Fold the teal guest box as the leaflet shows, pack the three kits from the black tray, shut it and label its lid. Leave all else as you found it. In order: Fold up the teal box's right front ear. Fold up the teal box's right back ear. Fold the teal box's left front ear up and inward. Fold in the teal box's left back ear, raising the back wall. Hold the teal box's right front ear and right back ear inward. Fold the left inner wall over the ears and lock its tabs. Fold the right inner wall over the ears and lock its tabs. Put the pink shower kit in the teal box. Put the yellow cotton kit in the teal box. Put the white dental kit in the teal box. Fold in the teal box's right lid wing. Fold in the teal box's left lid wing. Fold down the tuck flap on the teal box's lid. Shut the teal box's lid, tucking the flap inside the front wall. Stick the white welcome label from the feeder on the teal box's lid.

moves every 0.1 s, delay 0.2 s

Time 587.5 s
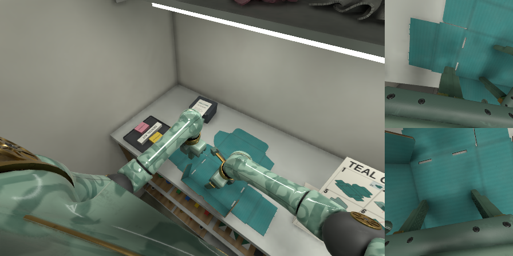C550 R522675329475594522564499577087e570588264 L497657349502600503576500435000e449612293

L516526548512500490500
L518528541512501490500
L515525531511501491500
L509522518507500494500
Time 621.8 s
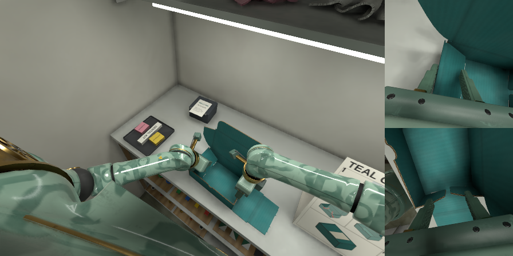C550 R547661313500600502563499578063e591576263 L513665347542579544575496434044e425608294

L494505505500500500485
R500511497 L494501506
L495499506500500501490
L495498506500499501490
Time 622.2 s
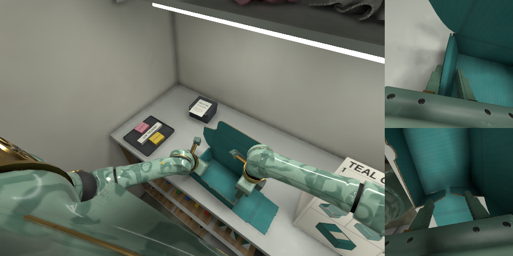C550 R547661313500600502563499578063e591576263 L511670349541579546575499434026e426608293

L496498505501499501490
L497499504501500501491
L498499503501500501493
L499499502500500501494
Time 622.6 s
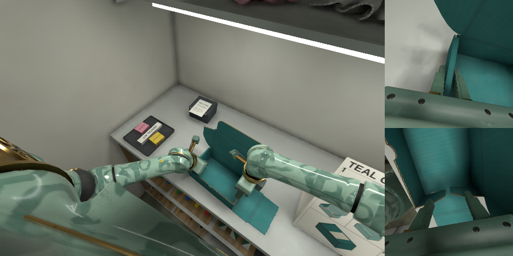C550 R547661313499600502563499578063e591576263 L510670349541579545576498435014e425608294

L500499502500500500495
L500499502500500500495
hold
L500499502500500500508
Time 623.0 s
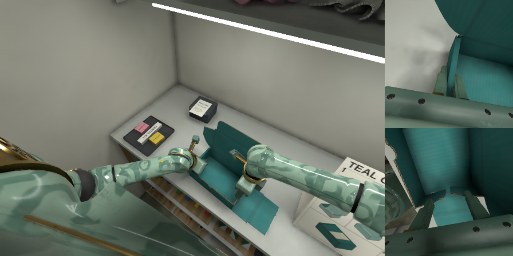C550 R547661313499600502563499578063e591576263 L510670350540579546576500435009e425608294

L501499504507501504500
L501499506513501507500
L501504506512500506508
L500510505507499503508
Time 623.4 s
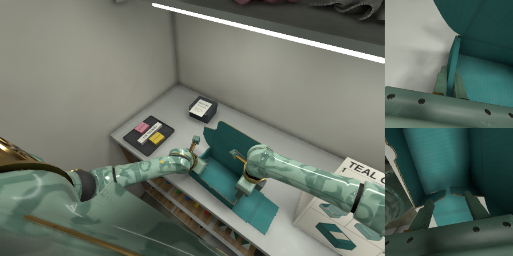C550 R547661313499600502563499578063e591576263 L510670350538579549575504434010e426608293

L499515505503499502508
L498517504501499502516
L498515504
L499509503499499500500e502499504
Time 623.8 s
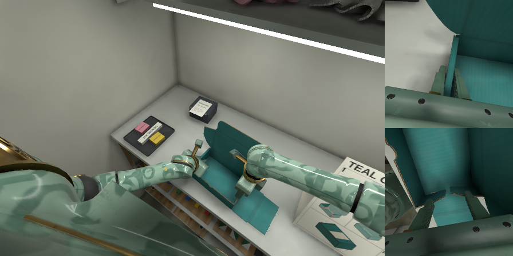C550 R547661313499600502563499578063e591576263 L510671351536575556574513435015e428610291

L500498501490499498500
R500511497 L501483500481498498500
L501468499477498505500
L498463495476500514500
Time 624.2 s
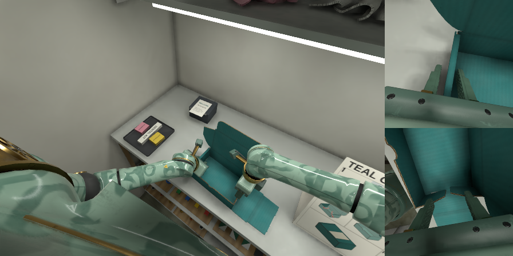C550 R547661313499600502563499578063e591576263 L509672351533580550575510434030e428609294

L497465494476501518500
L497471495478501518500
L499482497486501512500
L500492499494501505500
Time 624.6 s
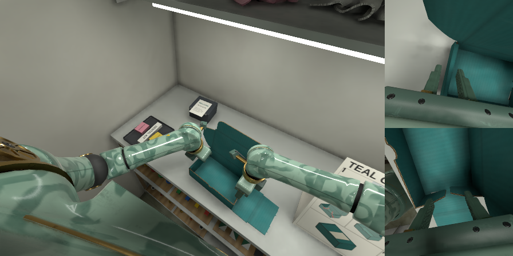C550 R547661313499600502563499578062e591576263 L508658349519596521576499435030e433604305

L500498500
hold
hold
hold
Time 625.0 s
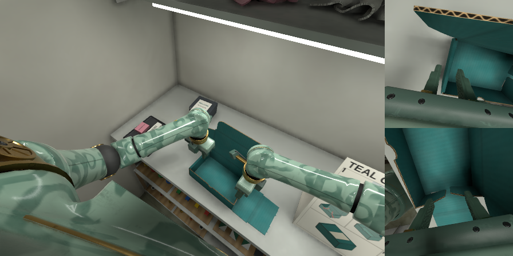C550 R547661313499600502563499578062e591576263 L507654348509599508576499434030e439603310

R503499494499515500500 L515503486498500502517
R509488489499530500480 L528508473497501503500
R519485483499536500500 L526517475
R528489474499536500479 L514526486
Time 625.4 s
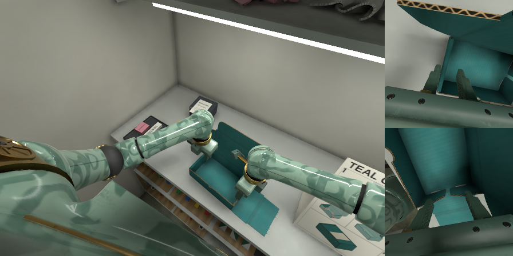C550 R548660310500600501573500568060e592575262 L512654344507600506575499434046e442603309

R532497470499536500500 L504537494
R533503470499536500484 L500541498
R533509470499537500500 L500537499
R532514471499537500495 L500527500
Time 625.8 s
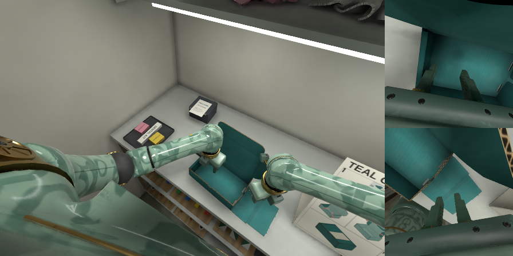C550 R559656300500600501598500521009e604572254 L517667339506600505575499434047e448606305

R527524475499536500500 L499514500
R522532481499536500500
R516534489499536500500
R511531493500534500500
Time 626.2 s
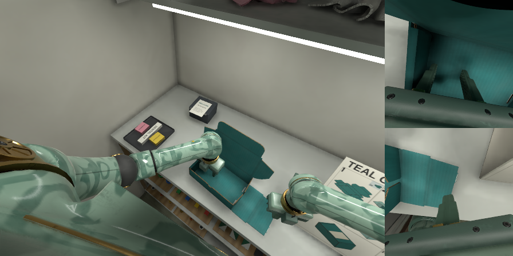C550 R572664290500600500595500468000e613574243 L517674340505600506575500434047e451606305

R505525496500521500500
R501519499500507500500 L499510500
R500511501
hold
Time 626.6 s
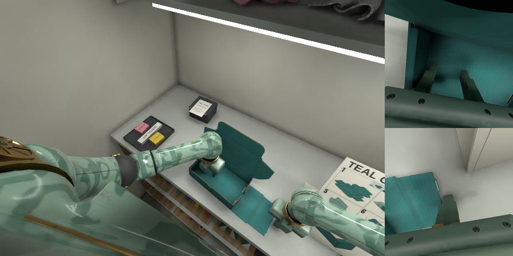C550 R576676286500600499575500434000e611581237 L517674340505600506575500434047e451606305

hold
R494508504500501501500
R489507506
R488504507500501501500
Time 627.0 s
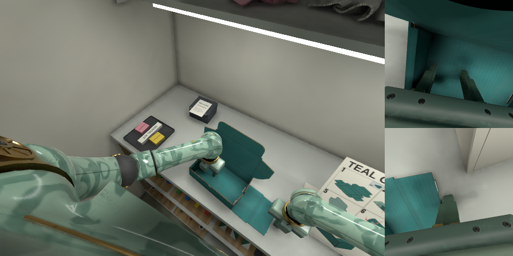C550 R576676286501600500575499434000e611582237 L517674340505600506575500434047e451606305

R488501507501500503500
R491497506506500507500e506497492
R494492505511500512500
R494488506513499515500
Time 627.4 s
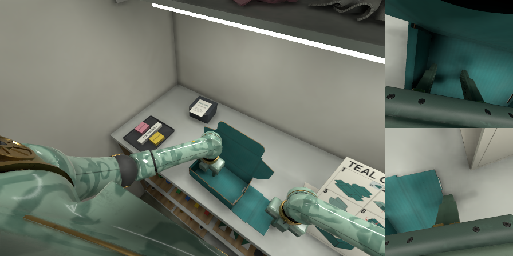C550 R574676287500600500574500433000e610582238 L517674340505600506575500434047e451606305

R493486507513499515500
R491486509514499515500
R489487512513500514500
R486488514509500510500
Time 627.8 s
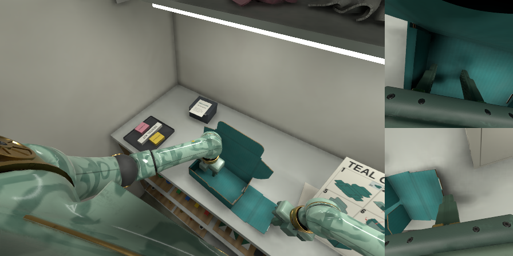C550 R572672288480596517571526435000e615580229 L517675340505600506575500434047e451606305

R482486518504500504500
R478482521499499499500
R477475522496499496518
R478475521491500491500
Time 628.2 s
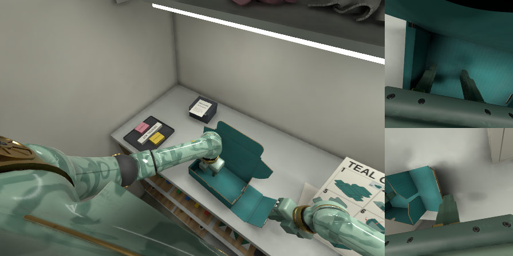C550 R567667292471592526568539438000e617580224 L517675340505600506575500434048e451606305

R479478521487499486534
R479482520484499483500
R482486518483499481500
R489492511488499487500
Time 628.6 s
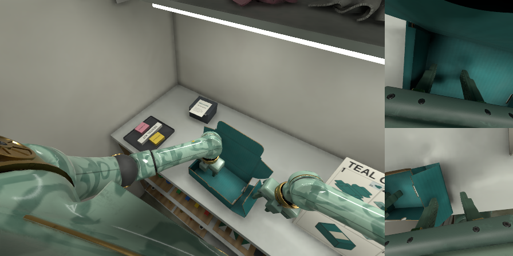C550 R558657301485598513573520434046e612577240 L517675340505600506575500434048e451606305

R496496505
hold
R500500501
hold
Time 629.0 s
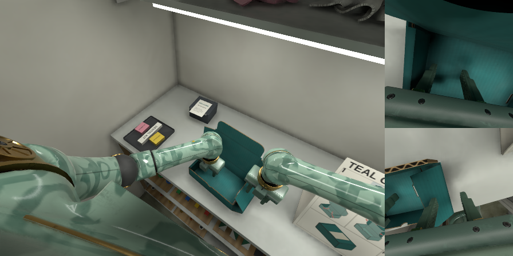C550 R555654304500600499574500433046e602573256 L517675340505600506575500434048e451606305

R498502505505500498517
R495504512516501496500
R492507517524502495513
R492511517527503496500
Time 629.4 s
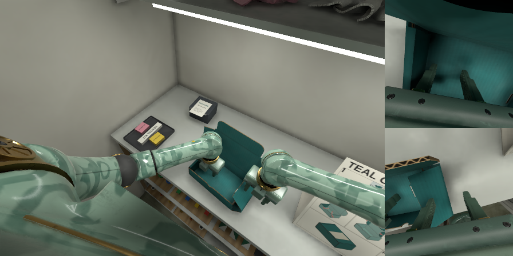C550 R554654305502600506574502433063e602573256 L517675340505600506575500434048e451606305

R494513515527504496500e497523485
R496513512526505495500e493525484
R496510511522505492490
R495507511516505489500
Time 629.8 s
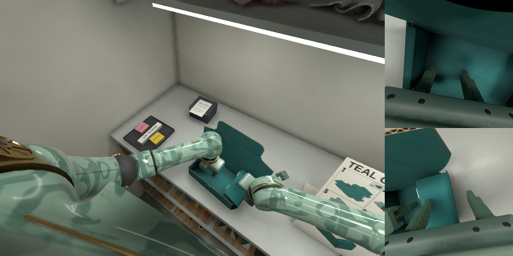C550 R551658312509590543572524434070e601580251 L517674340505600506575500434048e451606305

R494504511508504488493
R491502511500502491500
R492501509497500495500
R496501505
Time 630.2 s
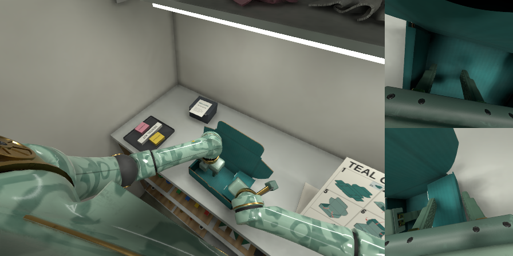C550 R548660316525577559571527435053e593590249 L517674340505600506575500434048e451606305

R499502502499500499500
hold
R500501501
hold
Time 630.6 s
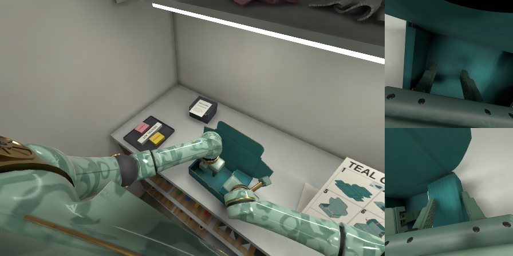C550 R546660318528577557572523434053e589591251 L517674340505600506575500434048e451606305

R501503501497500498500
R501507501493500493500
R501511501491500489495e481501512
R503515502491500488500
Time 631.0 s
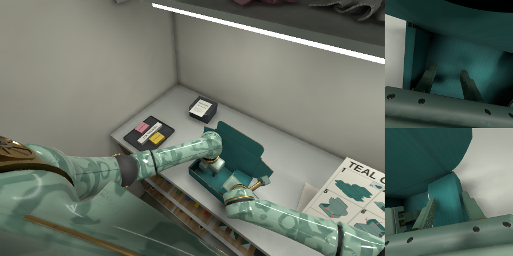C550 R546661317529578555573519434053e588591252 L517674340505600506575500434048e451606305

R504517502493500490496
R504520499496500495500
R504517497498500499495
R505510496
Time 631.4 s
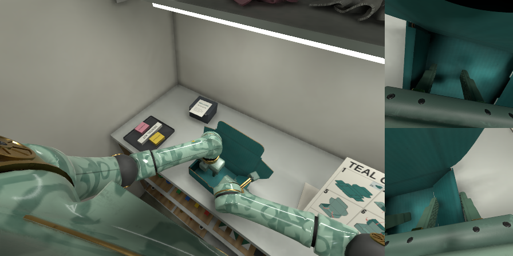C550 R547667318542578546574500433044e579593256 L517674340505600506575500434048e451606305

R506503496500500500485
R506500496
R505499497500500500490
R505499498499500500490
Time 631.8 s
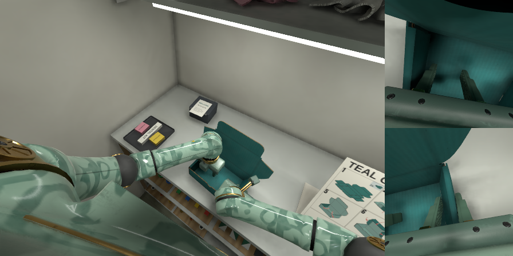C550 R548670316541578546574501433026e579594255 L517674340505600506575500434048e451606305

R504499499499500499490
R503499500499501499490
R502500501499501499492
R501500502499500499494 L499510499
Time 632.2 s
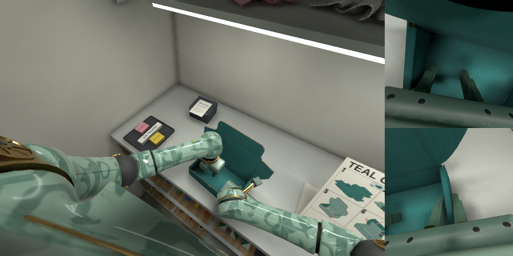C550 R549670315541579547574501433014e581594254 L517674340505600506575500434048e451606305

R500500502499500499495
R500500502500500500495
hold
hold
